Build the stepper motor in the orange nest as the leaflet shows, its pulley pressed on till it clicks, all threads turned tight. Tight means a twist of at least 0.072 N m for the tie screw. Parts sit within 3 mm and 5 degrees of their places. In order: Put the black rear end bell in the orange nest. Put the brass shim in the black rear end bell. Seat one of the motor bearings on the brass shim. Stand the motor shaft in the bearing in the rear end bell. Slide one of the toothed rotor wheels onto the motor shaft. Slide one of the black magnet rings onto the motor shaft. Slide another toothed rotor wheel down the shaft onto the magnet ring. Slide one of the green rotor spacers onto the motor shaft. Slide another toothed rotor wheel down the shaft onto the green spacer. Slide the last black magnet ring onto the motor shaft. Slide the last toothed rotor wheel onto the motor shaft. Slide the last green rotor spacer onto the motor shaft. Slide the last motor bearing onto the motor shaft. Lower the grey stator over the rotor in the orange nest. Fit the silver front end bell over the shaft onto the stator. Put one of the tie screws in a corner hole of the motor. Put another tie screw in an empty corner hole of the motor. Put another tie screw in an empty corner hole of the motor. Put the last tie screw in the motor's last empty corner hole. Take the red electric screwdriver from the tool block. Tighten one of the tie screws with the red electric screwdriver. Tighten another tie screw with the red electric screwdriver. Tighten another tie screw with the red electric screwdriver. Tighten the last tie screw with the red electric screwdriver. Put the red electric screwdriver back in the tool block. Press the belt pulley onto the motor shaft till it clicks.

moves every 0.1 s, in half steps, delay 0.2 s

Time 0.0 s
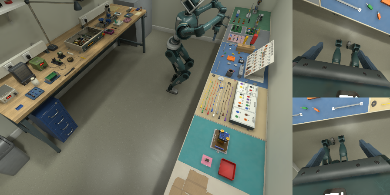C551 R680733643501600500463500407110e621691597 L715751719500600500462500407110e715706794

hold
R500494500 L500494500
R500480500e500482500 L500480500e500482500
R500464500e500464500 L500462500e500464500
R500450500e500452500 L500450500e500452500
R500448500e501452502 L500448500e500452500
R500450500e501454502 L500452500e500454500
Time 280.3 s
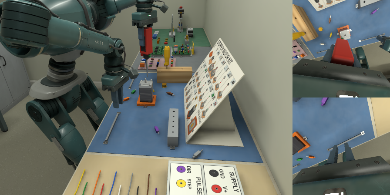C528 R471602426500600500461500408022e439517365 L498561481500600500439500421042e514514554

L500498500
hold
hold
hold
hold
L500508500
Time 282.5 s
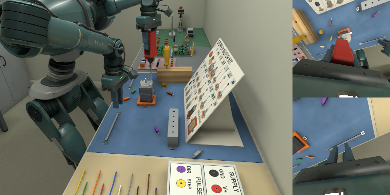C528 R471602426500600500461500408022e439517365 L501565480500600500439500421042e514516554

L502520502
hold
hold
hold
hold
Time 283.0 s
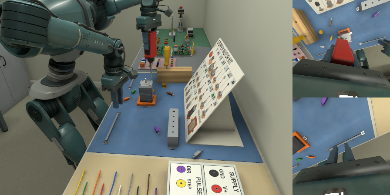C528 R471602426500600500461500408022e439517365 L501565480500600500439500421042e514516554

hold
L502520500
hold
hold
hold
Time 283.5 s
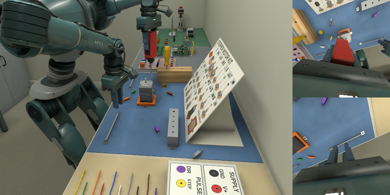C528 R471602426500600500461500408022e439517365 L501566480500600500439499421042e514516554

hold
hold
hold
hold
L502518502
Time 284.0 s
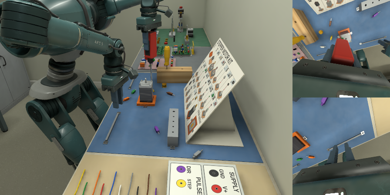C528 R471602426500600500461500408022e439517365 L501566480500600500439499421042e514516554

hold
hold
hold
L500518500
hold
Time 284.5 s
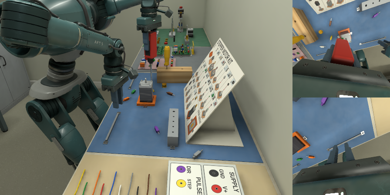C528 R471602426500600500461500408022e439517365 L501566480499600499440499420042e514516554

hold
hold
hold
hold
hold
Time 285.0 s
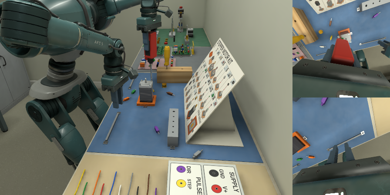C528 R471602426500600500461500408022e439517365 L501566480500600500440500420042e514516554

L500504502
L500488500
L490460493
L473432481
L452436466
L438478455
L448508461
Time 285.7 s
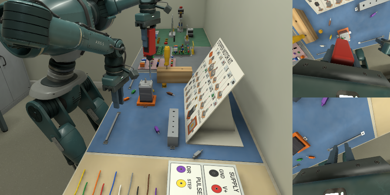C528 R471602426500600500461499408022e439517365 L499560478500600500439499421042e514513552

L467516474
L483522489e503504484
L494522496e502504496
L500514500e500502500
hold
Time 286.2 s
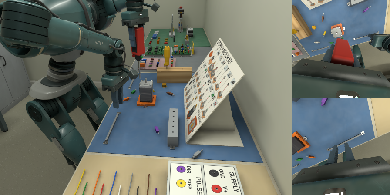C528 R471602426500600500461500408022e439517365 L488560470500600500439500421042e515510540

hold
L500498500
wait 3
L502508500
L502516500
L502518500
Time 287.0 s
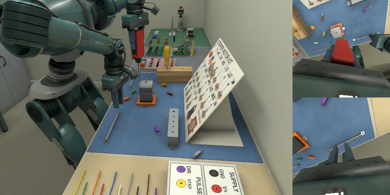C528 R471602426500600500461500408022e439517365 L488562470500600500439500421042e515510541

L500516500
L500516500
L500518500
hold
L502520500
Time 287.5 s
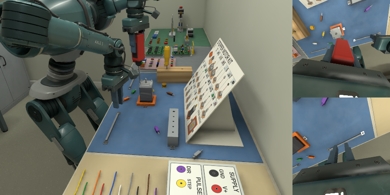C528 R471602426500600500461500408022e439517365 L489565470500600500439500421042e516512540

hold
hold
hold
hold
hold
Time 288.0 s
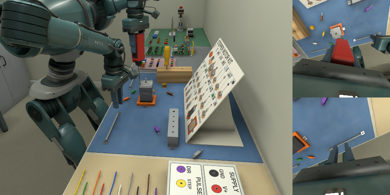C528 R471602426500600500461500408022e439517365 L489565470500600500439500421042e516512540

hold
hold
L502520500
hold
hold
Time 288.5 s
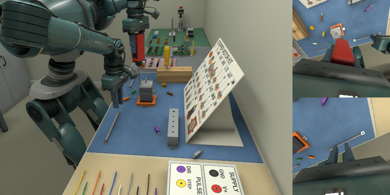C528 R471602426500600500461500408022e439517365 L489565470500600500439500421042e516513540

hold
hold
hold
hold
hold
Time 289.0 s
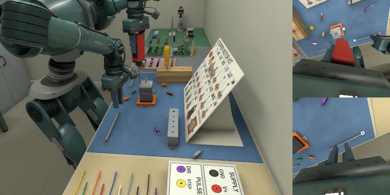C528 R471602426500600500461500408022e439517365 L489565470500600500439500421042e516513540

L500518500
L500518500
hold
L502518500
hold
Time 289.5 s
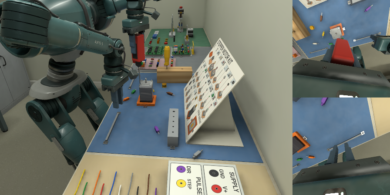C528 R471602426500600500461500408022e439517365 L488566470500600500439500421042e516513540

hold
hold
L502518502
hold
L500518500
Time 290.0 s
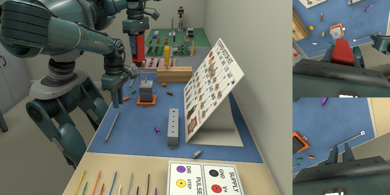C528 R471602426500600500461500408022e439517365 L489566470500600500439500421042e516513540

L500518500
hold
hold
hold
hold
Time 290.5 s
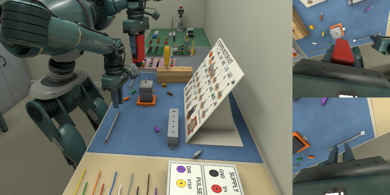C528 R471602426500600500461500408022e439517365 L489566470500600500440500420042e516513541

hold
hold
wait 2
L502502500
L502482502
L508446508
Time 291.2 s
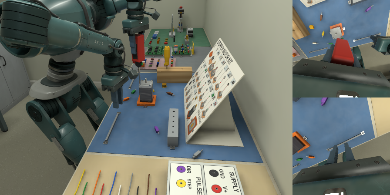C528 R471602426500600500461500408022e439517365 L488566470500600500440500420042e516513540

L515412517500506498500
L534418538500520498500
L557466561502534500500e490508573
L578496580502542500500e485524593
L585504590500546498500
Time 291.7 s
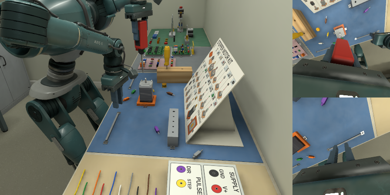C528 R471602426500600500461500408022e439517365 L494553476500600500432500426042e514509546

L585506596500546498500
L587506594502546498500
L589508593502546498500
L589506593502546498500
L589506595502546500500
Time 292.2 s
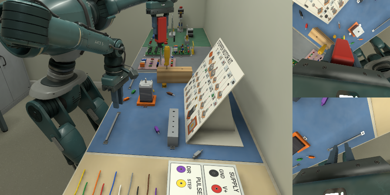C528 R471602426500600500461500408022e439517365 L513554496500600500411500455042e508518569

L587508594502546500500e470514544
L585512588500548498500e474510535
L576518580500548496500
L557542559502532498500
L536564536
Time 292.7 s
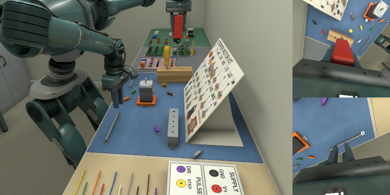C528 R471602426500600500461500408022e439517365 L538557522499600499400499499042e500523583

L517560515
L506540504
L500518500
hold
hold
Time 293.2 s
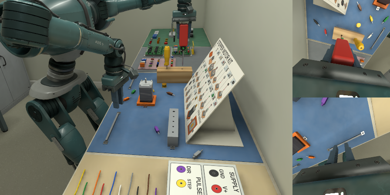C528 R471602426500600500461500408022e439517365 L545569529500600500400500509042e498528586

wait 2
L500508498
L498518498
L498524498
L498524500
L500534500
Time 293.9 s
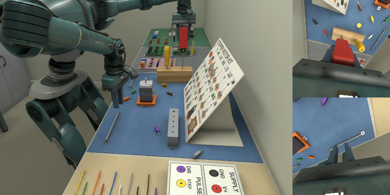C528 R471602426500600500461500408022e439517365 L544572529500600500400500509042e498528586

L500546500
L500554500
L500554500
L500542500
L498528500
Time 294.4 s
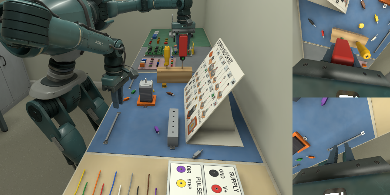C528 R471602426500600500461500408022e439517365 L544582529500600500400500509042e497531587

L500512500
hold
hold
L500500500500502500516
hold
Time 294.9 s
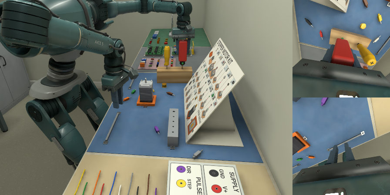C528 R471602426500600500461500408022e439517365 L544589529500600500400500509042e497533587

hold
hold
L500492500
L500474500e500488502
L500450500e498482502
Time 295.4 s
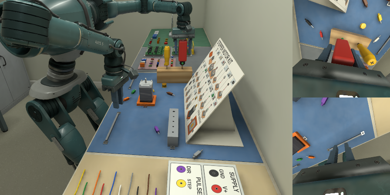C528 R471602426500600500461500408022e439517365 L544589529500600500400500510058e497533587

L500426500e500478498
L496410498
L492400494
L487416489496484498500
L483448483492454496500
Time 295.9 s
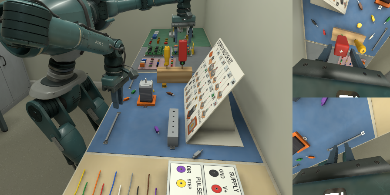C528 R471602426500600500461500408022e439517365 L544572529500600500400500510058e497529587

L479478479488430497500
L475492473486420497500
L470496470486420495500
L468498470488418495500e487494513
L468498472488416495500
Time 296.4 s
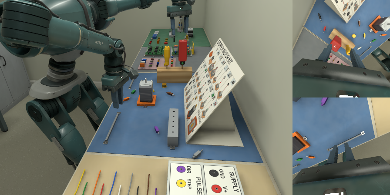C528 R471602426500600500461500408022e439517365 L539562523506600493408502461058e496527588

L468496472488418493500
L471498474489418491500
L471502474493418488500
L473510477497418488500
L475522479497416488500
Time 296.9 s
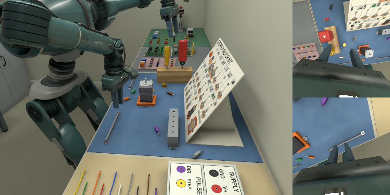C528 R471602426500600500461500408022e439517365 L530561516520598493458502409058e494526589

L477538485497416486500
L479552487497416486500e530500466
L481574489497434488500
L483598489500464494500
L485620489
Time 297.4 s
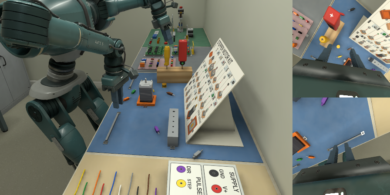C528 R471602426500600500461500408022e439517365 L524570512531594511529501404058e501525582

L489630491
L492626494e506548492
L496614498e505538488
L498590500
L498564500
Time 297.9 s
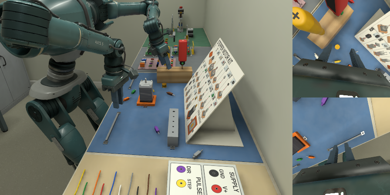C528 R471602426500600500461500408022e439517365 L521601510531594514538501408058e505536577

L500534500
L500514500
hold
hold
hold
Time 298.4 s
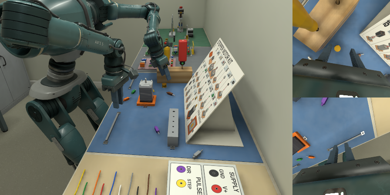C528 R471602426500600500461500408022e439517365 L521613510531594513538500407058e506541575

hold
L500500500500500500480
hold
hold
hold
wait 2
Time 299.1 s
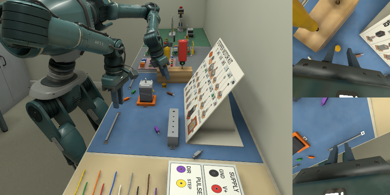C528 R471602426500600500461500408022e439517365 L521613510531594513538500407038e506541575

L500508502
L496524506
L495542510
L493558512
L495556510
L496542506
L498522502
